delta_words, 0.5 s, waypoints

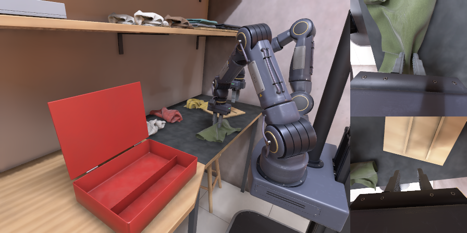R 374 350 1154, 0 100 0, 65 0 76, 40. L 232 427 950, 0 100 0, -74 0 67, 19. Base. Camera 471, 1 38 93, 100 -2 0

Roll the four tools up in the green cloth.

R right 0 L down 1 open 14 B500500500
